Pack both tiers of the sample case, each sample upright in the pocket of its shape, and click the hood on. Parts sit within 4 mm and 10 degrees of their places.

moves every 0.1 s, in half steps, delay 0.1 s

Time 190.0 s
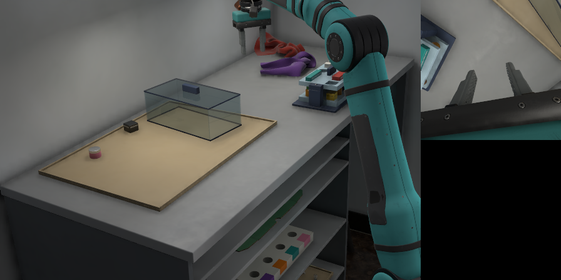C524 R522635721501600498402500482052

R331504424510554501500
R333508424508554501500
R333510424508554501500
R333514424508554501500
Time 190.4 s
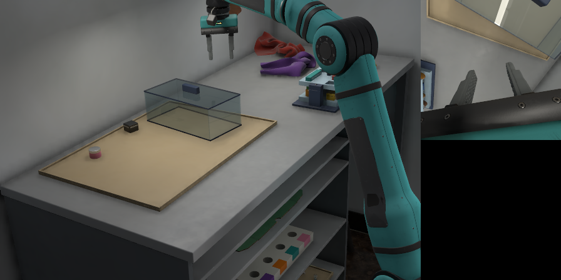C524 R497636710501600503400501510052

R333518424510552501500
R335522424508552499500
R335528424508552497500
R337536425508552497500
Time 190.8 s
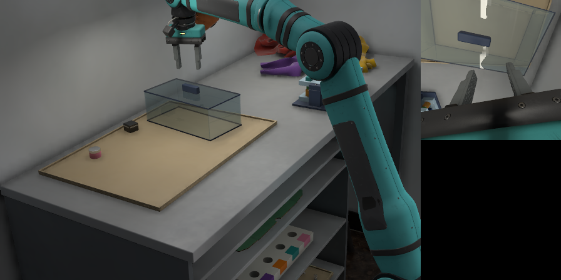C524 R472640699503600507407500537052

R339546425508552497500
R343556427508552497500
R349570428506550497500
R362586433506546495500
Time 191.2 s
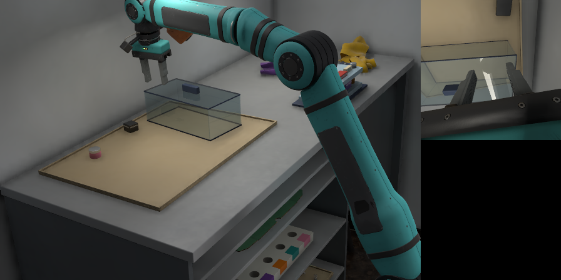C524 R448647689508599510420500560052

R389602446504536498500
R421610460504526498500
R455596477
R478572486
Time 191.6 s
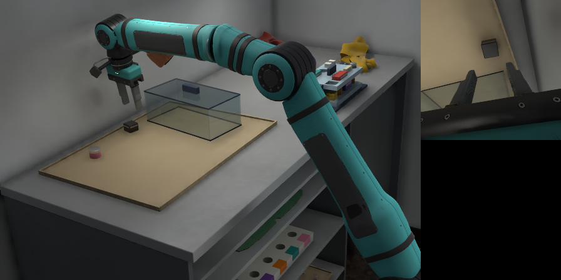C524 R434661682511599510431500572052

R491542495
R500522498
hold
hold
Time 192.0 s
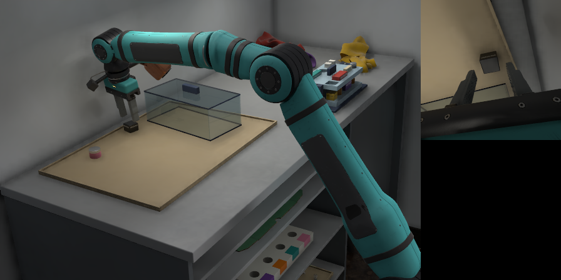C524 R432669681511599510432500573052

R502498498
hold
R502498498
R502508498
R502518498
R502526498
R500526498
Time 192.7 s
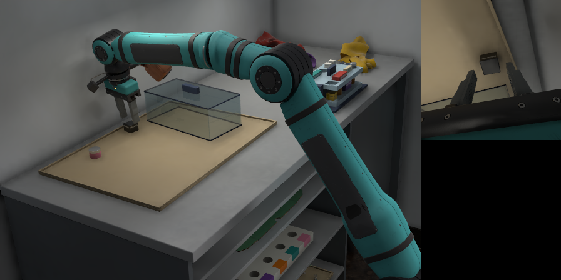C524 R432671681511599510432500573052

R500520498
R500514498
hold
hold
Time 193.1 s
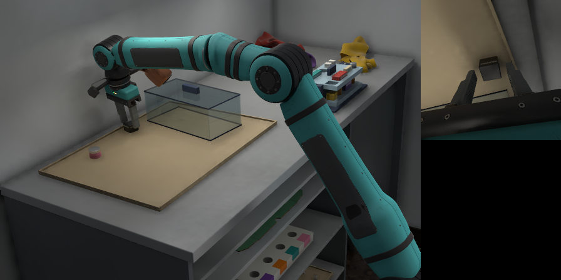C524 R432674681511599510432500573052

hold
R502496498500500500475
hold
hold
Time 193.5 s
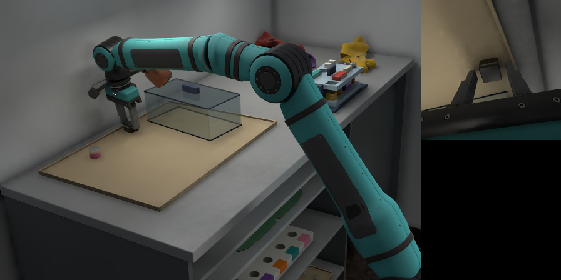C524 R432675681511599510432500573039

hold
hold
R502498500500500500494
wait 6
R502484498
R502468498
R502434498
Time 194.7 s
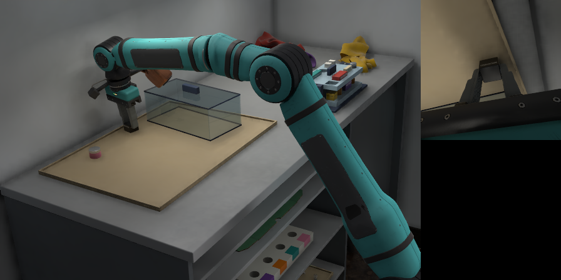C524 R432674681511599510432500573032

R506404499
R523376504
R547364507500498500500
R584368515500496500500
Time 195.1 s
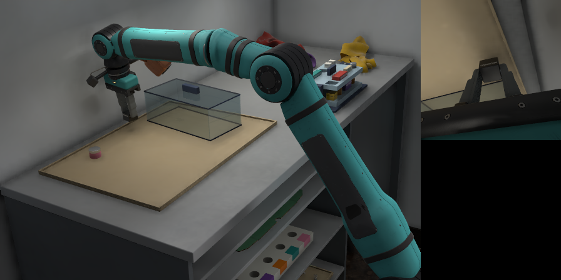C524 R433663681511599510432500573032

R615382520500494500500
R642400525500494500500
R658420529500494500500
R666436530500494500500
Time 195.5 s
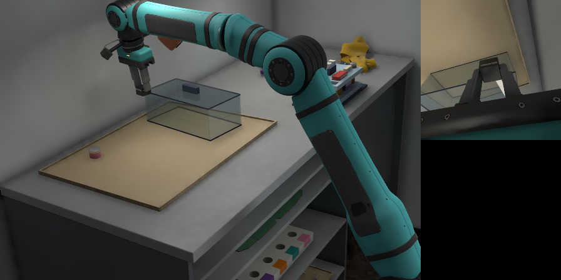C524 R447645684510599510430500572032

R672446531500494500500
R674456531502492500500
R676462531502492498500
R678470531502492498500
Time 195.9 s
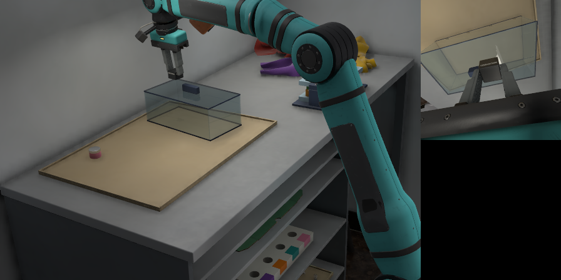C524 R472637689510599510428500569032

R678476531502494498500
R680482531500494498500
R678486531500494500500
R678490531500492500500
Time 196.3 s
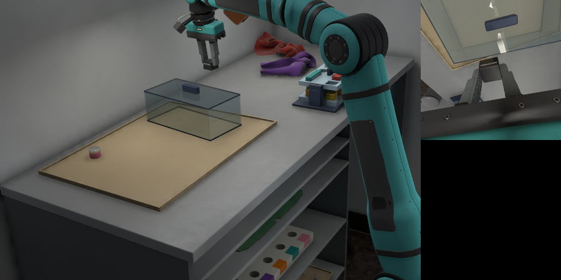C524 R498633694510599511425500567032

R678492531502492500500
R680496531502492498500
R681500533502492498500
R681506533
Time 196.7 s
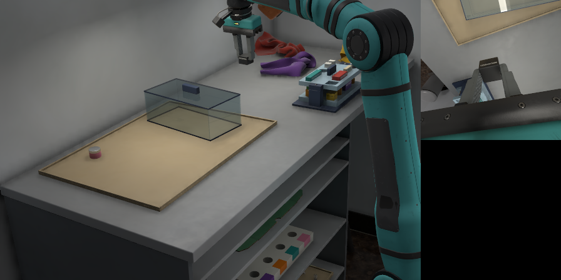C524 R528632700509599511422500563032

R679512533502494498500
R678518531502494500500
R678522531502492498500
R676532531502492500500
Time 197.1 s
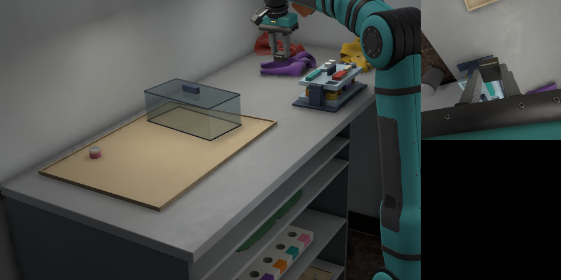C524 R552634704509599512420500561032

R670540530500492498500
R654552527
R631560522500496498500
R592558516
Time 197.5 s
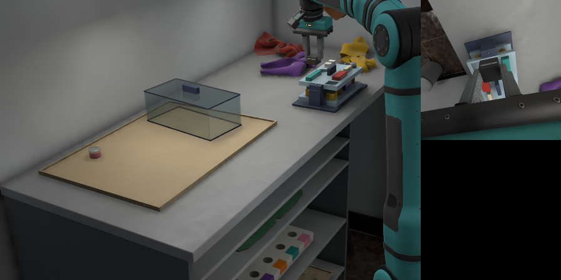C524 R577639709508599512418500557032

R557550508
R526532503
R510518501502498500500
hold
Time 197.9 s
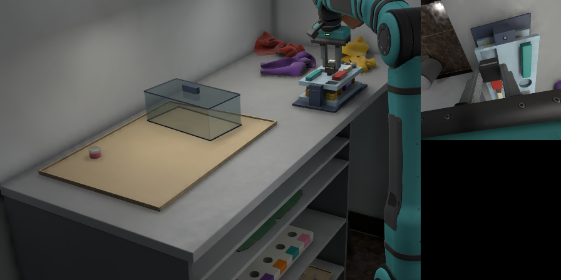C524 R589648711508599512417500556032

hold
hold
hold
R500518498
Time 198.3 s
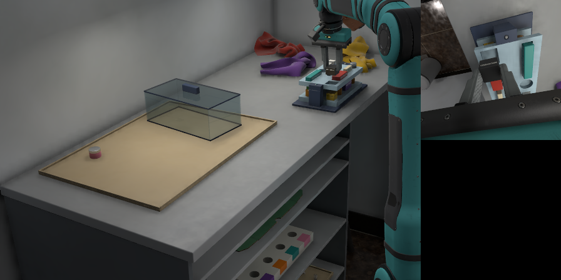C524 R589649711508599513417500556032

R500538498
R500552498
R500550498
R500538496
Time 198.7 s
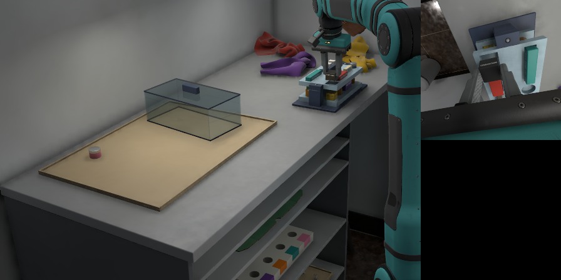C524 R589655711508599513417500556032

R502528496
hold
R502508498
hold
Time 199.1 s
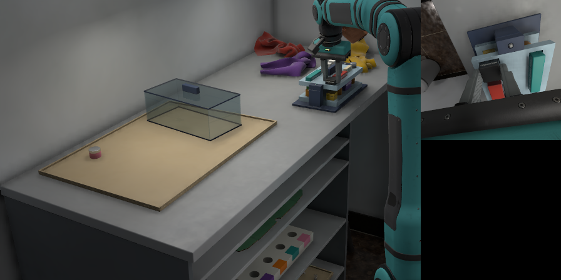C524 R589659711508599513417500556032

hold
R500498498500500500510
R500498498500500500506
hold
hold
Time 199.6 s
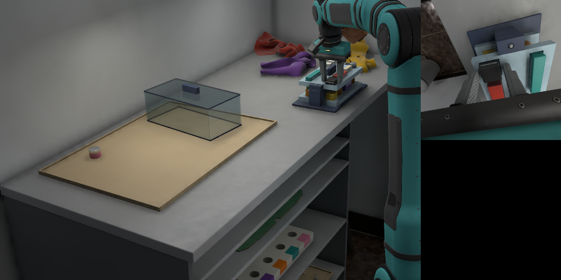C524 R589659711508599513417500556039

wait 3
R502484498
R498470496
R483454490
R462446480500500500514
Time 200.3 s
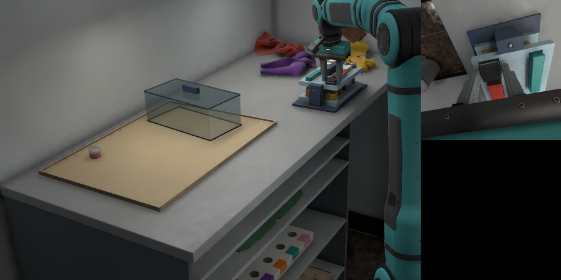C524 R589657711508599513417500556038

R424446464498498500500
R388450450498496502500
R359460439496494502500
R340466431496492502500
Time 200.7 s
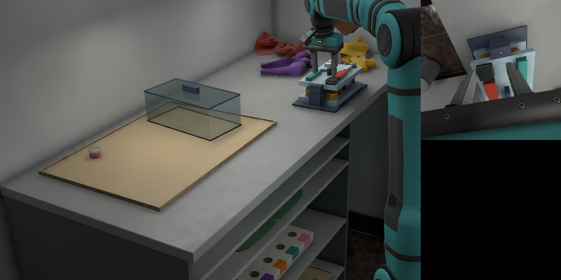C524 R578650707508599512417500555052

R333472428496492502500
R329476426496492502500
R327482424496492504500
R327486424496492504500
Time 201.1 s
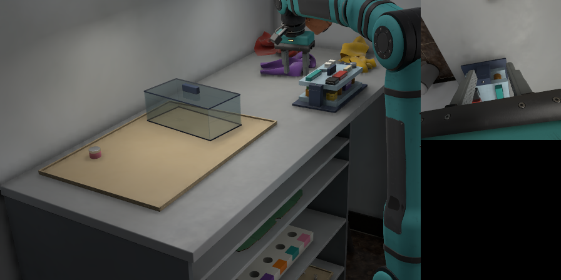C524 R553646697507599511414501552052

R327490424494492505500
R327492424
R325494425494494505500
R325496425496492504500
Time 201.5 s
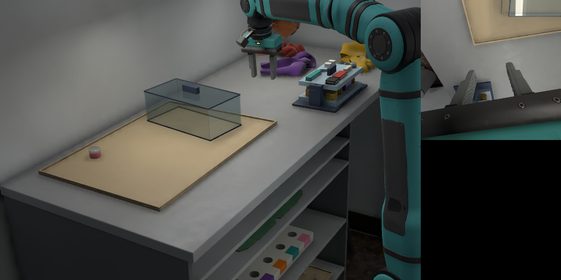C524 R531645687506599509413500549052

R325498423494492505500
R327502422494492503500
R325504425494492503500
R325506425496492502500
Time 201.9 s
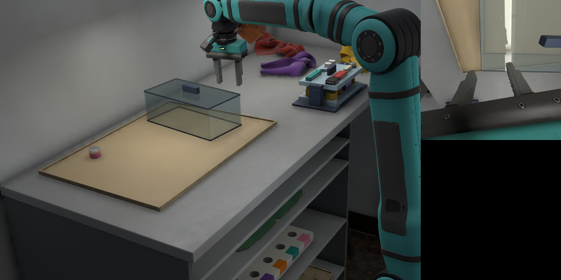C524 R501645675504600507411500545052

R325510425496492504500
R327512422496492504500
R327514424494492505500
R327518424
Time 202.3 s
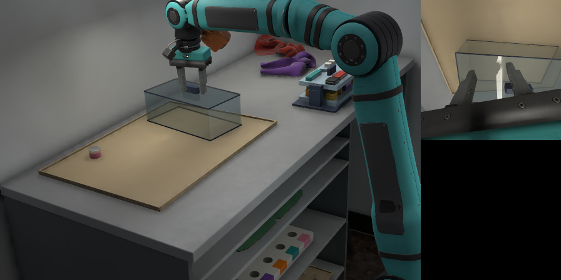C524 R479646666503600506409500542052

R327522424494494503500
R327526426494494503500
R329532426494492503500
R331538426494492503500
